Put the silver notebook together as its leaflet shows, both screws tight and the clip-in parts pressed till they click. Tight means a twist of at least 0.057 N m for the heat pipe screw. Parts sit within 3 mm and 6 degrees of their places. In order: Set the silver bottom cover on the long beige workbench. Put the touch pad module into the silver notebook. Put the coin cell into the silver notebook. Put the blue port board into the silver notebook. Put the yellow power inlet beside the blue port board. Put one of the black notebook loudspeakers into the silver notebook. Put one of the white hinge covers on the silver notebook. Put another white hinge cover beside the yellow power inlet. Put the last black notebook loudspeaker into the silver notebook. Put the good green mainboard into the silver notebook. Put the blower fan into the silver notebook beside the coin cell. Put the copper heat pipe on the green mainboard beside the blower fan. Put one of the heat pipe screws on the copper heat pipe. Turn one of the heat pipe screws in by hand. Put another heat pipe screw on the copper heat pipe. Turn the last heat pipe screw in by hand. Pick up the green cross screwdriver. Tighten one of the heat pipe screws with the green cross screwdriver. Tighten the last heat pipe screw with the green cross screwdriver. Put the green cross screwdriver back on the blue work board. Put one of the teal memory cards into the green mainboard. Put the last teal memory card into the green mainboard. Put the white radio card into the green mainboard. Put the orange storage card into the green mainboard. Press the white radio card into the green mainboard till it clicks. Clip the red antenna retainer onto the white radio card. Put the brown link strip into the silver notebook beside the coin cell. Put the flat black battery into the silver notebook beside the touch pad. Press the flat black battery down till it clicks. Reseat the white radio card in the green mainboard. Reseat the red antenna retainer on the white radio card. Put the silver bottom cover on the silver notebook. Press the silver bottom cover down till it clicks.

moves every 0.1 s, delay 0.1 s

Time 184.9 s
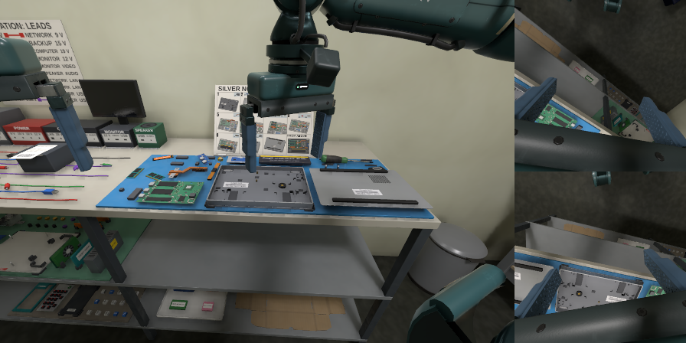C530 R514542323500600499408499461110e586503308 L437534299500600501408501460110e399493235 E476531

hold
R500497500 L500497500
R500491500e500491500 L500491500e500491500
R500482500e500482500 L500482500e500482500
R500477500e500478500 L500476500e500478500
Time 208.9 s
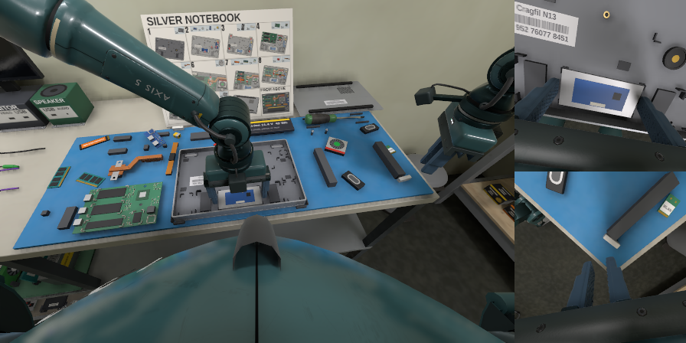C551 R596591321499600499541501591017e634537256 L493609313501600501599499514104e434507304 E500552

L500492500
L500493500
L500497500
hold
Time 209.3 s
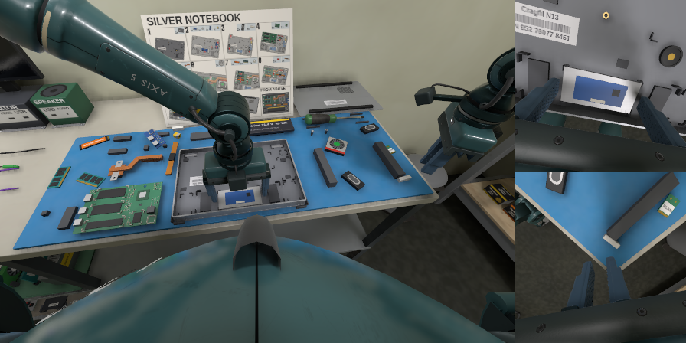C551 R596591321499600499541501591017e634537256 L493606313501600501599499514104e433506303 E500552

L500500500500500501460
L500500500500500501460
L500500500500500500460
L500500500500500500460
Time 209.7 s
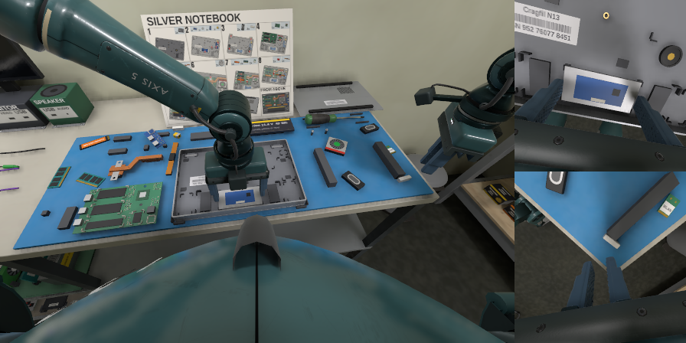C551 R596591321499600499541501591017e634537256 L493606313500600501599500514085e434506303 E500552

L500500500500500500460
L501500500500500500460
L500500500500500500460
L500500500500500500466
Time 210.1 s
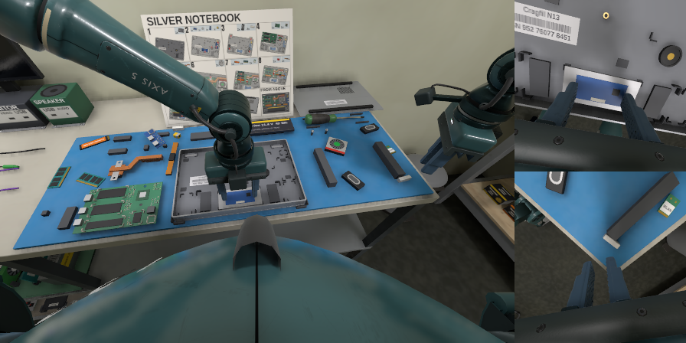C551 R596591321499600499541501591017e634537256 L493606313500600501599500514049e434506303 E500552

hold
hold
hold
hold
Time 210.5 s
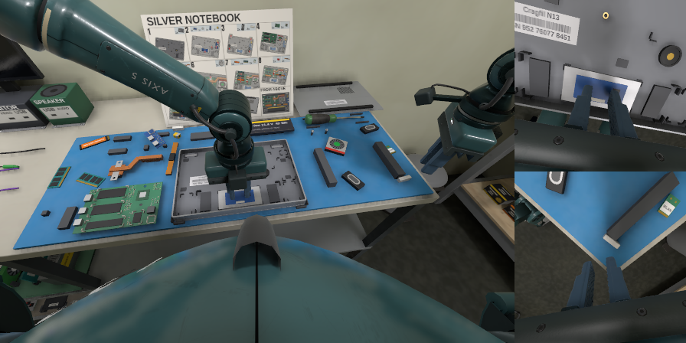C551 R596591321499600499541501591017e634537256 L493606313500600501599500514020e434506303 E500552

L500501500
L500504500
L500506500
L500506500
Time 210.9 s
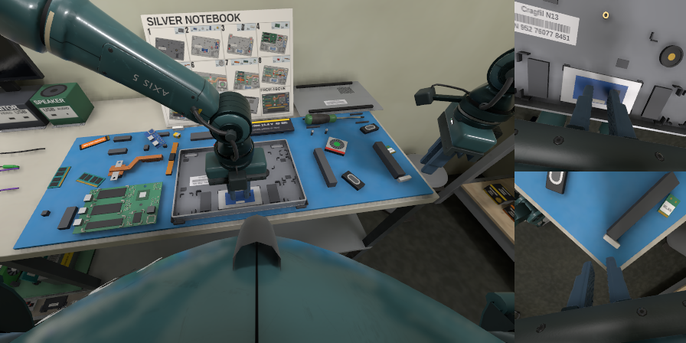C551 R596591321499600499541501591017e634537256 L493607313500600501599500514020e434506304 E500552

L499505500
L499506499
L499508499
L499510499
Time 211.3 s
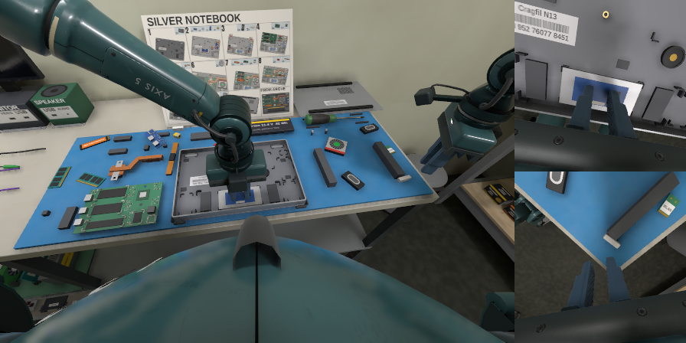C551 R596591321499600499541501591017e634537257 L493608313501600501599499514020e434507304 E500552

L499512499
hold
hold
L499514498
L499516498
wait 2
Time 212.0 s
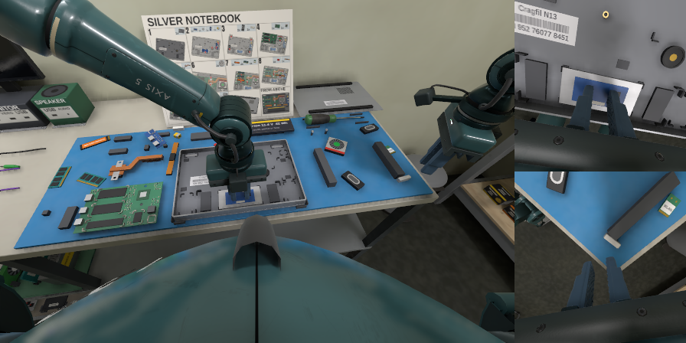C551 R596591321499600500541501591017e634537257 L493608314500600502599499514020e434507305 E500552

L499516498499498500500
L499516498499497500500
L499516498499497500500
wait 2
L499516498499500500500
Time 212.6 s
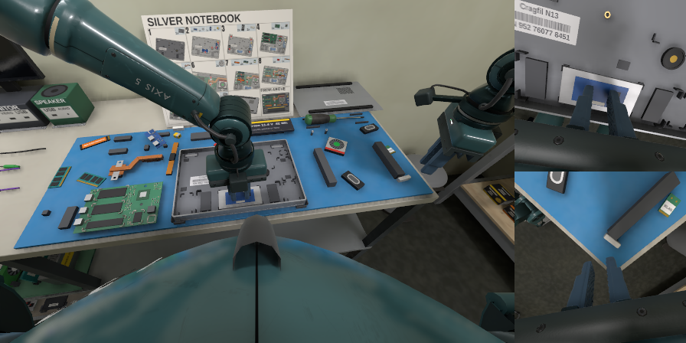C551 R596591321499600500541501591017e634537257 L493608314501600502599499516020e435507305 E500552

L499516498499502500500
hold
hold
L498516498499499500500
L498516498499498500500
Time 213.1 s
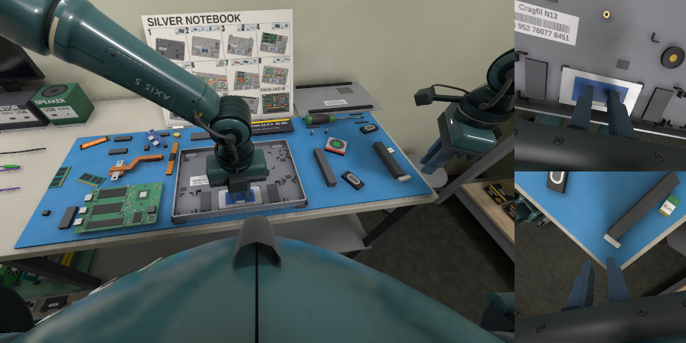C551 R596591321499600500541501591017e634537257 L493608314501600502599499515020e434507305 E500552

hold
hold
L499511498
L499506499
L499497499499500500500
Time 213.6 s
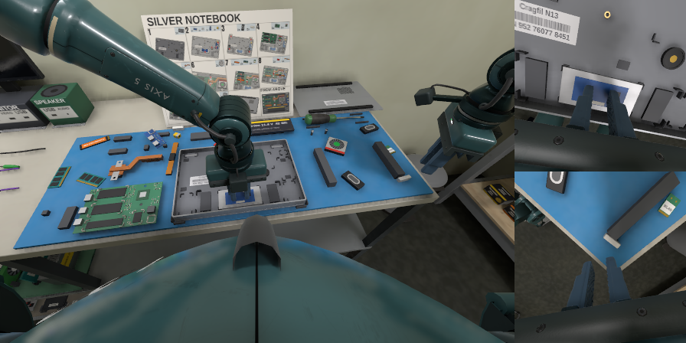C551 R596591321499600499541501591017e634537256 L493608313501600502599499516020e434507304 E500552

L499489499499501500540
L500482500500501500540
L501483501500501500540
L500491501500501500540
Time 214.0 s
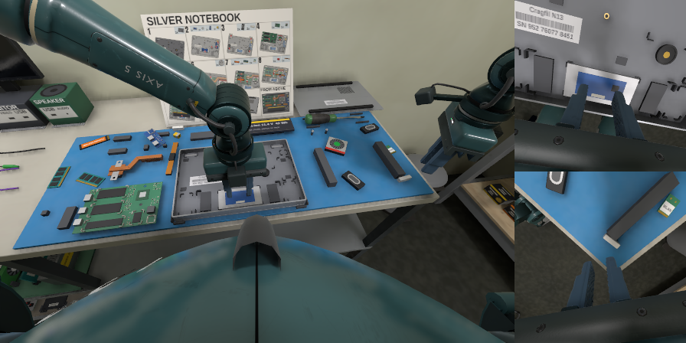C551 R596591321499600499541501591017e634537256 L493602313501600501599499515037e432505303 E500552

L500497500500500500540
L500500499500500500540
L500500500500500500540
L500501500500500500538
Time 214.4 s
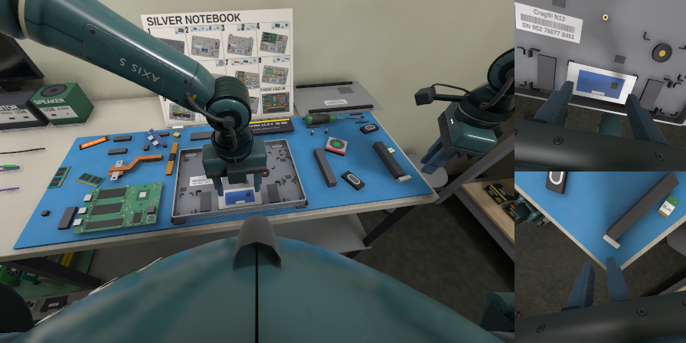C551 R596591321499600499541501591017e634537256 L493601313501600501599499514078e432503302 E500552

hold
hold
L500500500
hold
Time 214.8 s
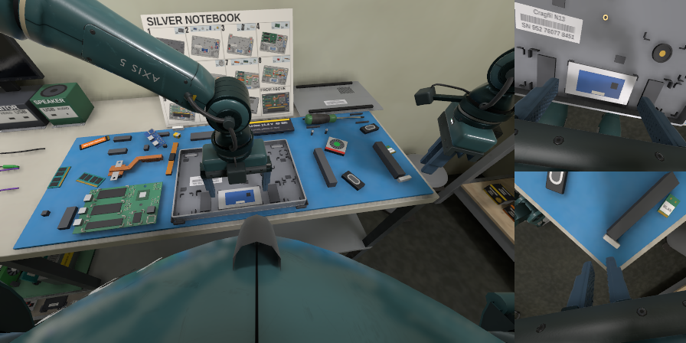C551 R596591321499600499541501591017e634537256 L493601313501600501599499514107e432503302 E500552

L500501500
L500508500
L500516500
L500516500
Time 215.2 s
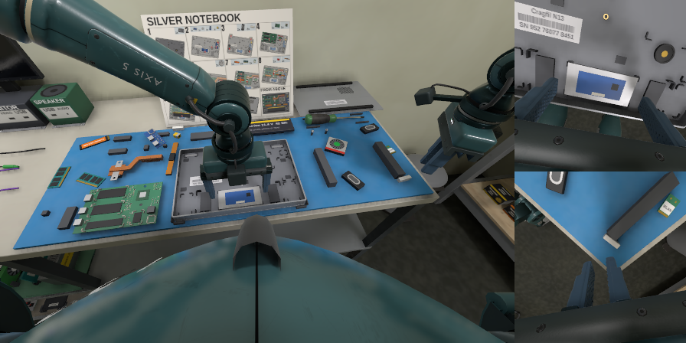C551 R596591321499600499541501591017e634537256 L493604313501600501599499514107e433505303 E500552

L500513500
L500508500
L500505500
hold
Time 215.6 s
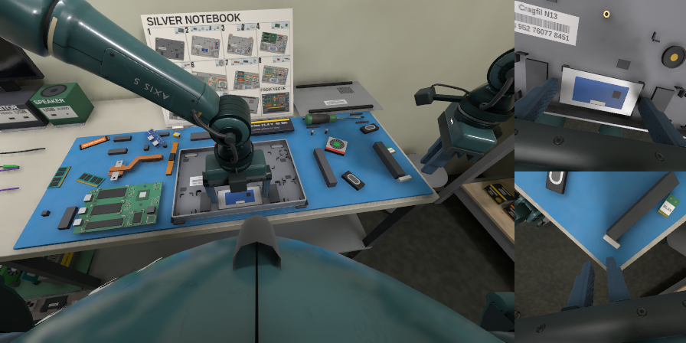C551 R596591321499600499541501591017e634537256 L493608313501600501599499514107e434507304 E500552

L500501500500500500480
hold
hold
hold
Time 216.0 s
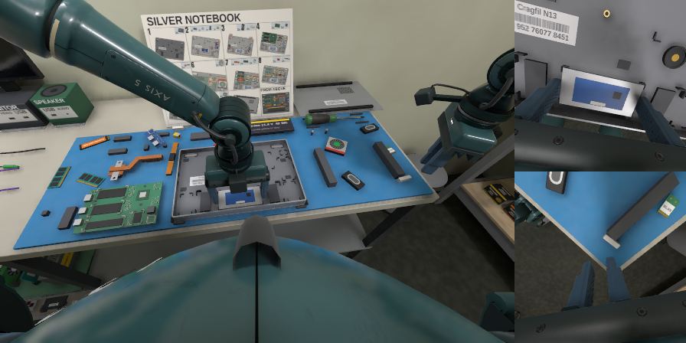C551 R596591321499600499541501591017e634537256 L493608313501600501599499514099e434507304 E500552

L500499500
L500493500
L500485500500501500500
L500478500500503500500e494488493
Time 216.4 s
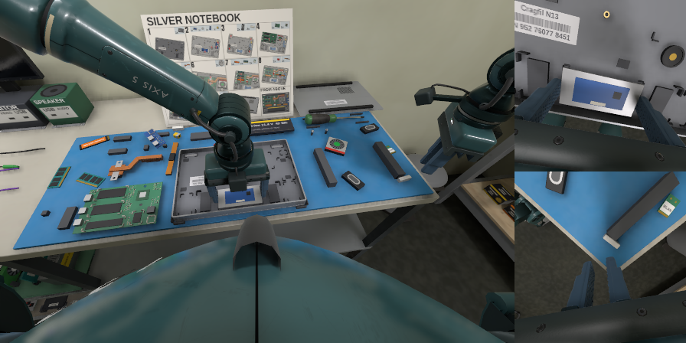C551 R596591321499600499541501591017e634537256 L493606313501600501599499514099e433507304 E500552

L500475501500508500500e493487492
L500483500500519500500
L500493500500530500500
L500498500500535500500
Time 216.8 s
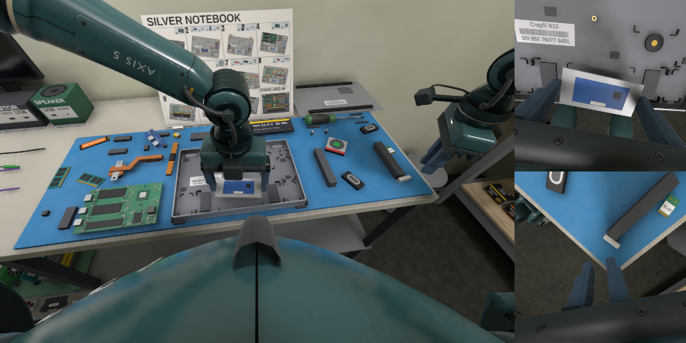C551 R596591321499600499541501591017e634537256 L493598313501600501600499493099e430503301 E500552

L500498500500536500500
L500499500500535500500
L500500500500535500500
L500500500500535500500
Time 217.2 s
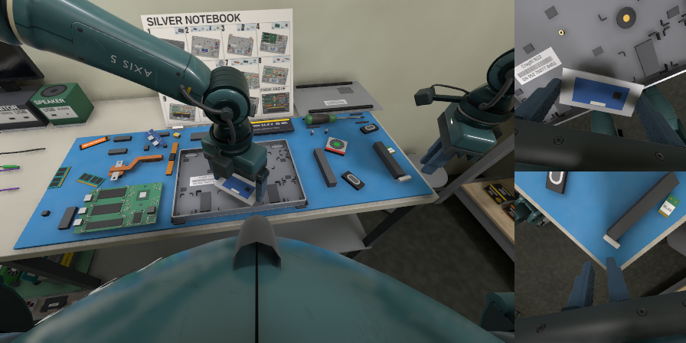C551 R596591321499600499541501591017e634537256 L493597313501600501578500437099e427507303 E500552

L500500500500535500500e498504501
L500500500500535500500
L500500500500535500500
L500500500500535500500
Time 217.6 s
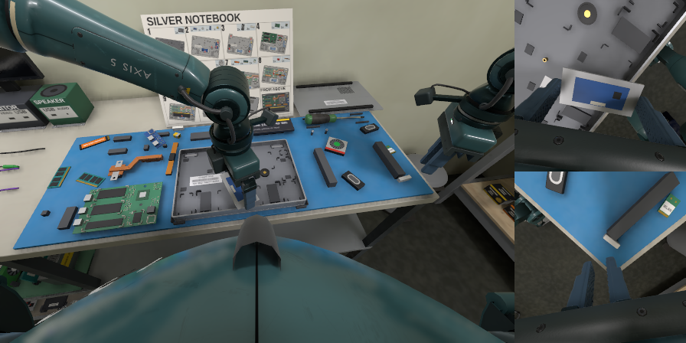C551 R596591321499600499541501591017e634537256 L493597313501600501541500409099e426509303 E500552

L500500500500536501500
L501500500500536500500
L500500500500535500500
L500500500500535500500e498503501
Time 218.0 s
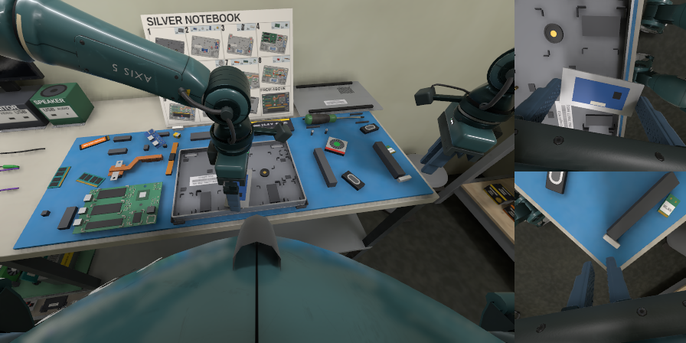C551 R596591321499600499541501591017e634537256 L493597313501600501481501402099e424513304 E500552

L500500500500535500500
L500500500500535500500
L500500500500535500500
L500500500500536500500
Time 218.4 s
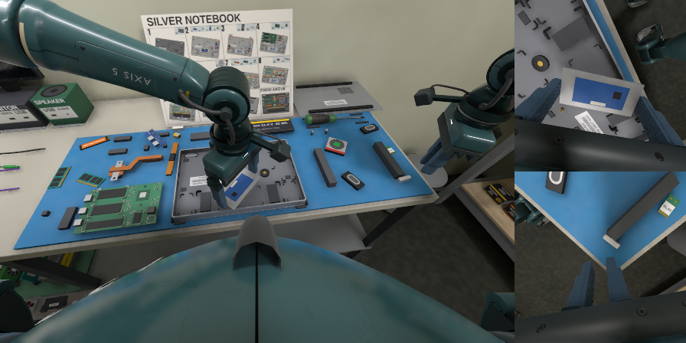C551 R596591321499600499541501591017e634537256 L493597313501600501438501421099e423515305 E500552

L500500500500536500500
L500501500500535501500e500503501
L500502500500533500500
L500506500500526500500
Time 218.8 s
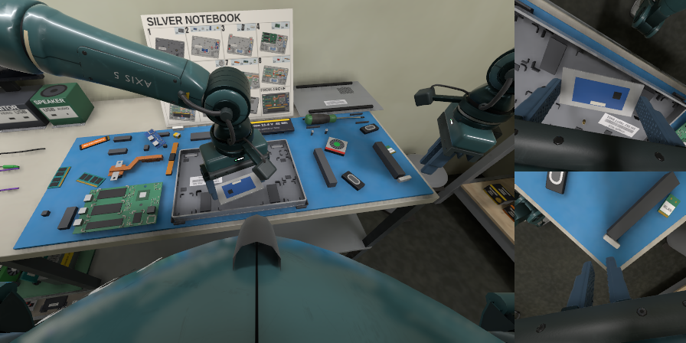C551 R596591321499600499541501591017e634537256 L493598313500600501407501464099e422517305 E500552

L500511500500517500500
L500509500500508500500
L500503500500502500500
hold
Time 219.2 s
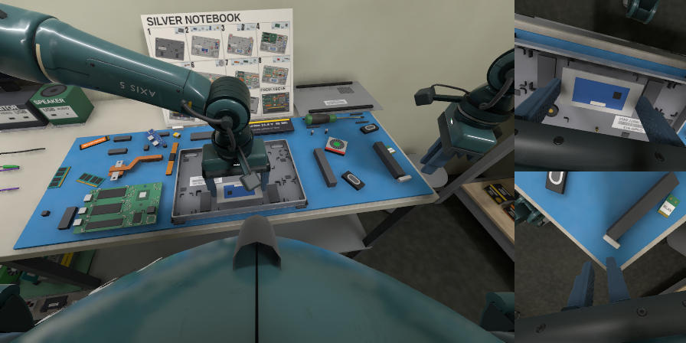C551 R596591321499600499541501591017e634537256 L493601313501600501401501486099e422520306 E500552

hold
L500507500
L500515500
L500515500
L500511500
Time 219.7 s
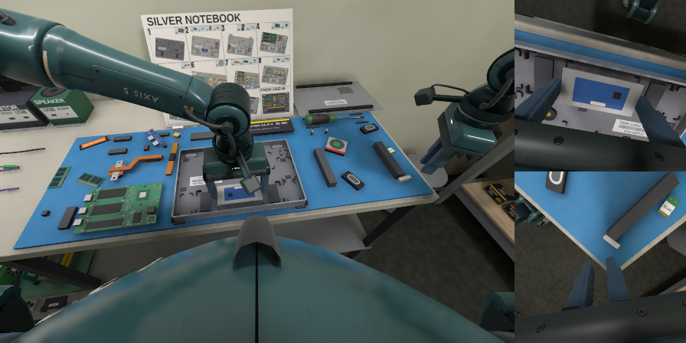C551 R596591321499600499541501591017e634537256 L493605313500600501401500485099e423523307 E500552

L500508500
L500506500
L500504500
L500504500
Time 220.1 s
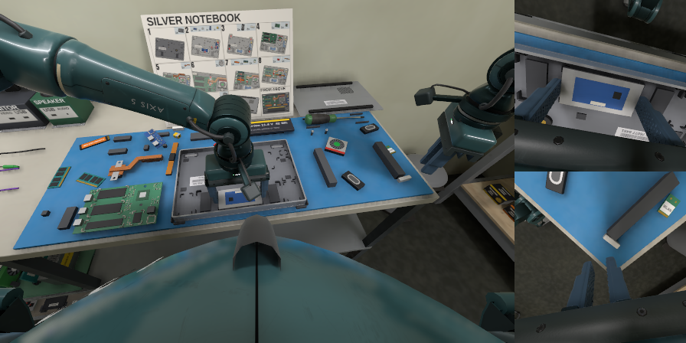C551 R596591321499600499541501591017e634537256 L493608313501600501401501485099e423524307 E500552

L500506500e504501501
L500508499e503500501
L499510499
L499511499
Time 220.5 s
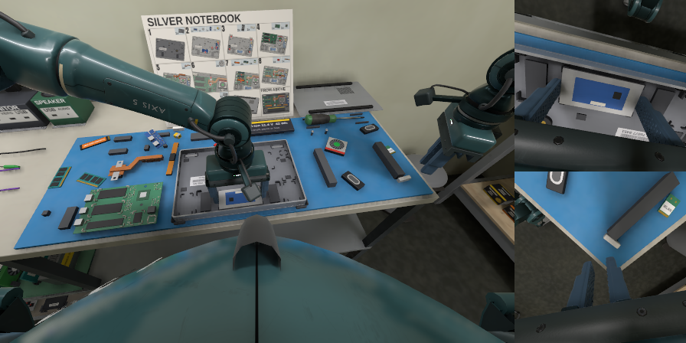C551 R596591321499600499541501591017e634537256 L493609314500600502401501485099e424524308 E500551

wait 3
L500507499
L500505499
L500502499
L500501499499500500510
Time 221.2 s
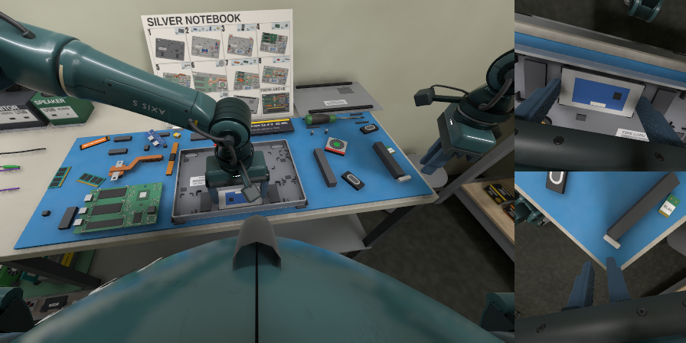C551 R596591321499600499541501591017e634537256 L493609313500600501401501485099e424524308 E500552

L500500499499500500505
hold
hold
L500499501
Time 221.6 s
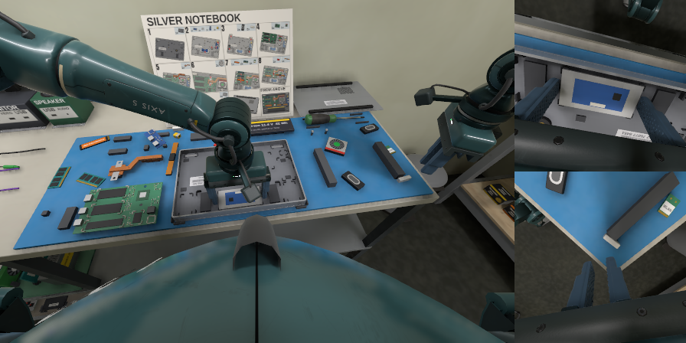C551 R596591321499600499541501591017e634537256 L493609313500600501401501485104e424524308 E500552

L500493501
L500485501
L499478504
L497475511
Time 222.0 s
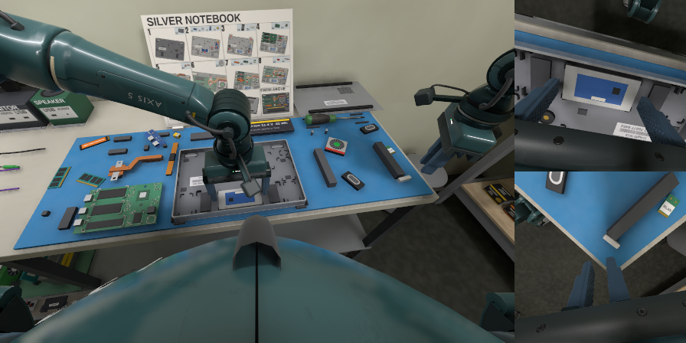C551 R596591321499600499541501591017e634537256 L493603314501600501401501485104e423521307 E500552

L494481528
L492491542500499500460
L490497551500499500460
L489500554500499500460
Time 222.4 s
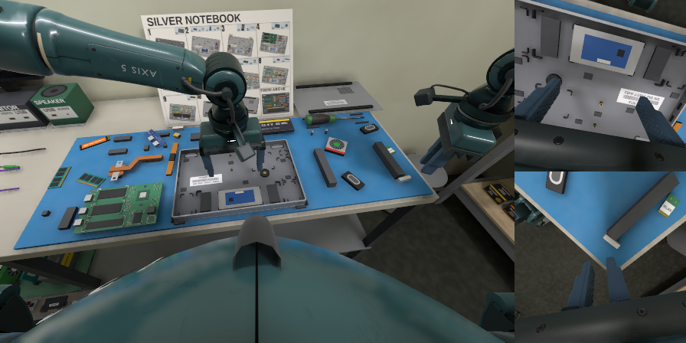C551 R596591321499600499541501591017e634537256 L490597330501600500401501484091e421522306 E500552

L488501555500499500460e510508505
L489501553500500501460
L490502548501500501460
L491506540501499500462
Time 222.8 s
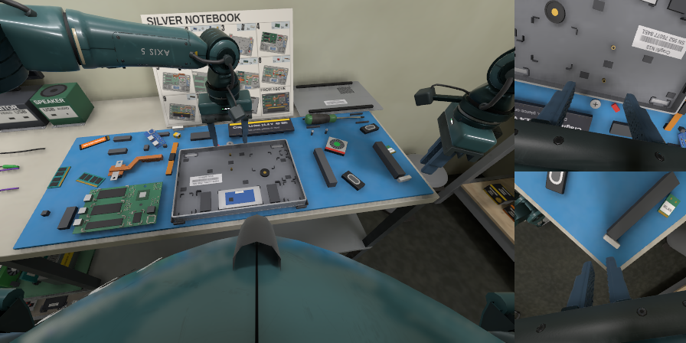C551 R596591321499600499541501591017e634537256 L485597353500600500401500484055e426526309 E500552

L495513525
L498517512
L500512504
hold
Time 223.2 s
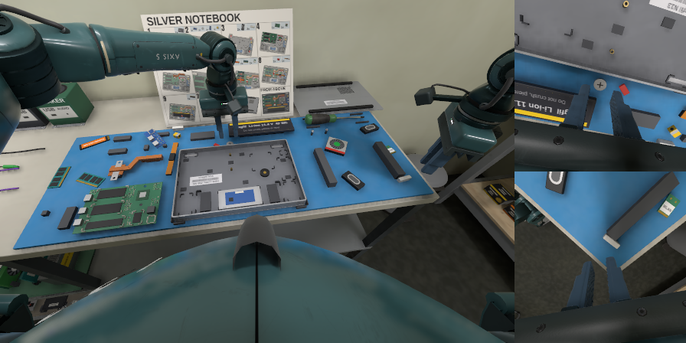C551 R596591321499600499541501591017e634537256 L483603360500600500401500483026e430531310 E500552

hold
hold
L500509500500498500500
L500516500500496500500
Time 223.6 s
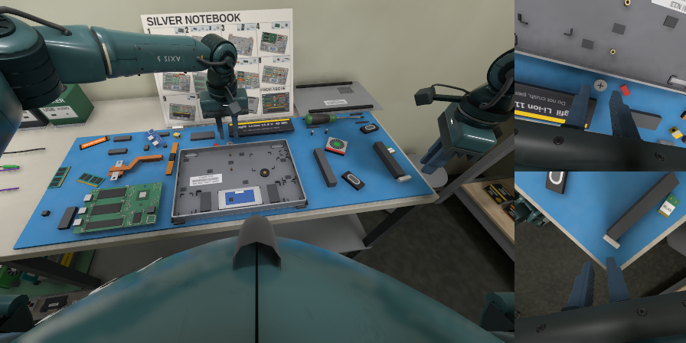C551 R596591321499600499541501591017e634537256 L483604360500600500402500482026e430531310 E500552

L500517499
L500512500
L500508500
L500505500
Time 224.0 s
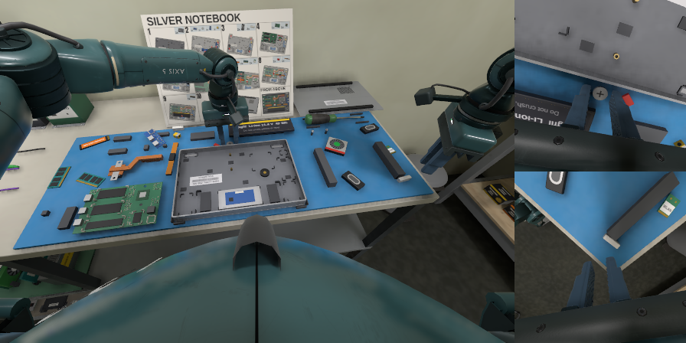C551 R596591321499600499541501591017e634537256 L483610360500600500402500479026e430534311 E500552

hold
L500500500500500500482
hold
hold
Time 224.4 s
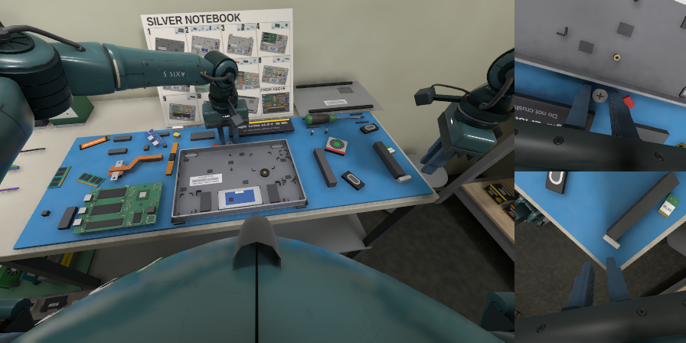C551 R596591321499600499541501591017e634537256 L483610360500600500402500480021e430535311 E500552

hold
L500499500
L500493500
L500486500
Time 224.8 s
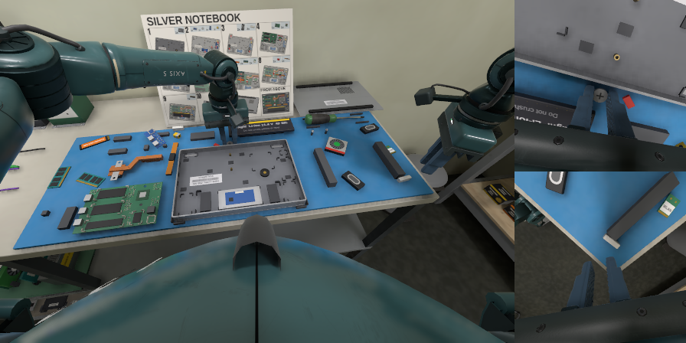C551 R596591321499600499541501591017e634537256 L483610360500600500402500480018e430535311 E500552

L502477499
L505472494
L516477482500501500500
L527485469500502500500e504483498
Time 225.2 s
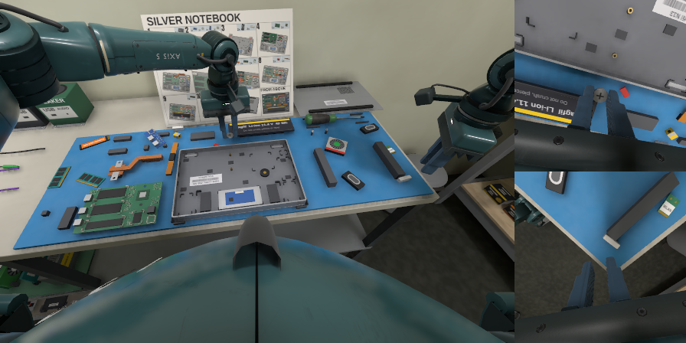C551 R596591321499600499541501591017e634537256 L485600358500600501402500480018e429530310 E500552

L534493461500503500500e509485499
L536498458
L533501461500502500500
L529501467500503500500
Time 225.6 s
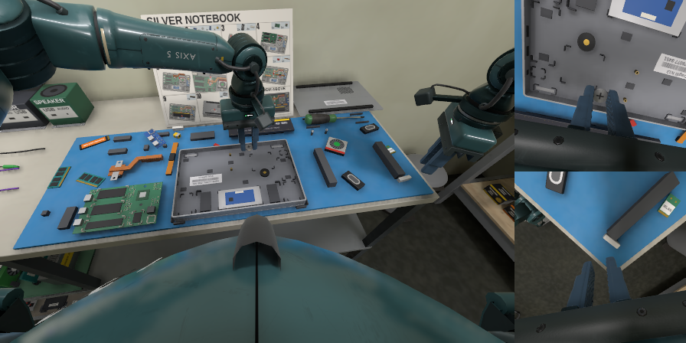C551 R596591321499600499541501591017e634537256 L501597339500600501401500484018e434523310 E500552

L522504476
L514508484
L507507492
L502502498
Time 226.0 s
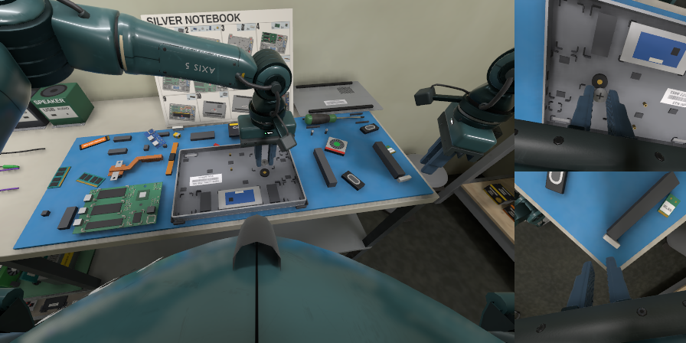C551 R596591321499600499541501591017e634537256 L508600331500600501401500485018e439523310 E500552

hold
hold
L499508500499500500500
L499516500498500499500
L500516500
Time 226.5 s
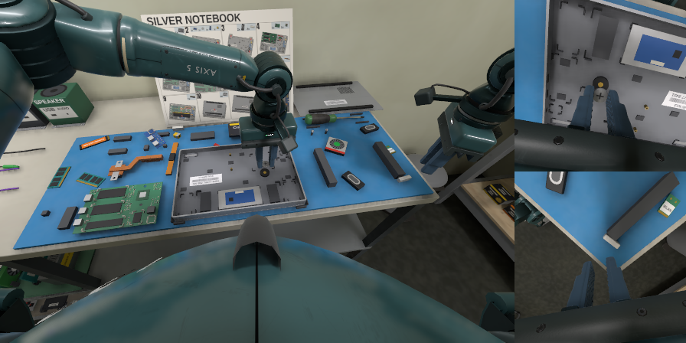C551 R596591321499600499541501591017e634537256 L508602331500600500401500485018e439526311 E500552

L500512500
L500508499
L500504500
L500502500
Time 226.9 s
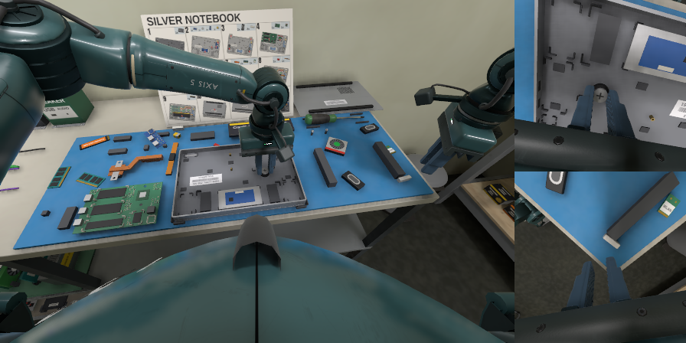C551 R596591321499600499541501591017e634537256 L508607331501600499401501485018e439528311 E500552

L500502500500501500510
L500502500500501500506
hold
hold
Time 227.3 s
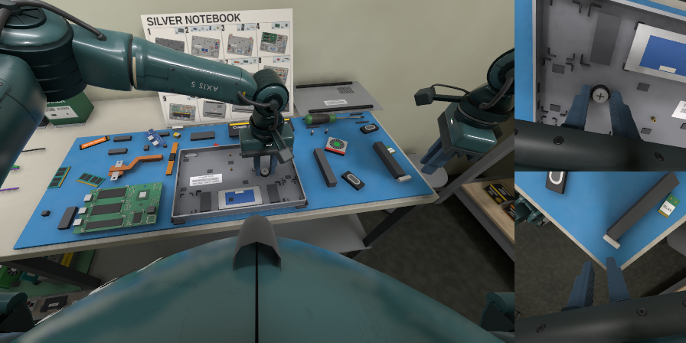C551 R596591321499600499541501591017e634537256 L508607331501600499401501486027e439528311 E500552

L500499500
L500495500
L500492500
L500494500501500501500
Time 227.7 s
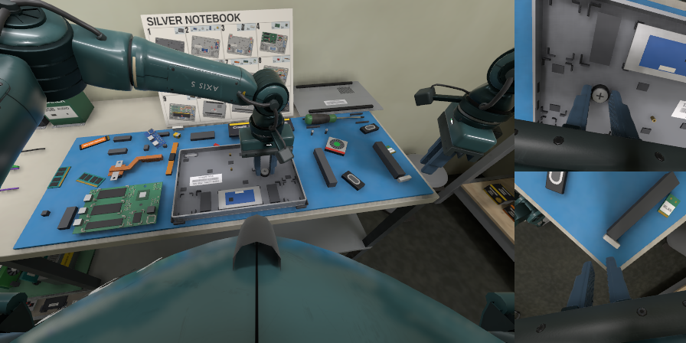C551 R596591321499600499541501591017e634537256 L508607331501600499401501486024e439528311 E500552

L500497500
hold
hold
L500500500500500500483
hold
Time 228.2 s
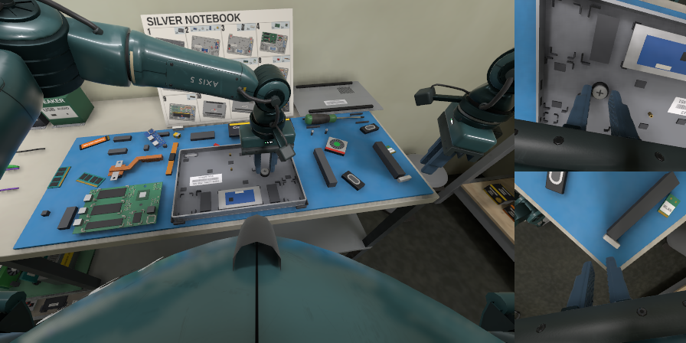C551 R596591321499600499541501591017e634537256 L508605331500600500401500486024e439527311 E500552

hold
hold
hold
hold
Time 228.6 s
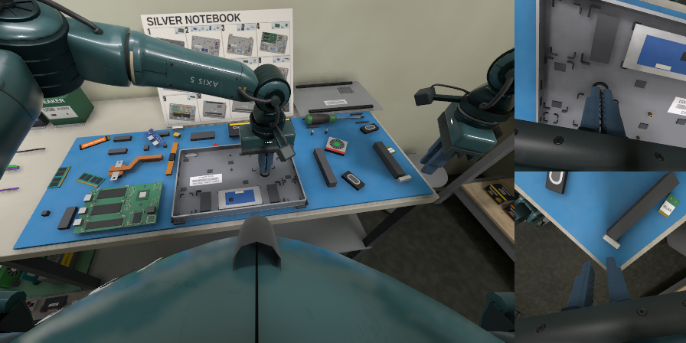C551 R596591321499600499541501591017e634537256 L508605331500600500401500486004e439527311 E500552

L500502500
L500504500
L500506500
L500506500
L500505500
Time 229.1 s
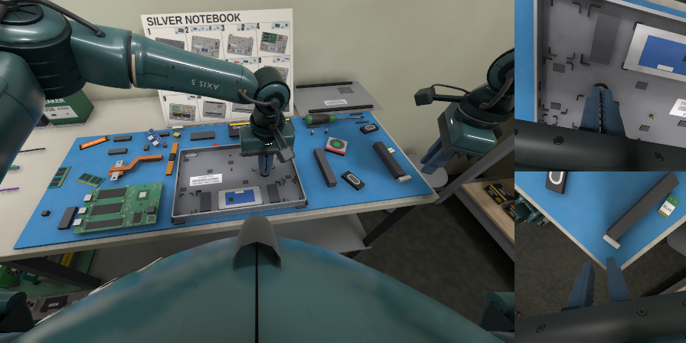C551 R596591321499600499541501591017e634537256 L508606331500600500401500486004e439528311 E500552

L499507500
L499509499
L499511499500500500500
L499512499
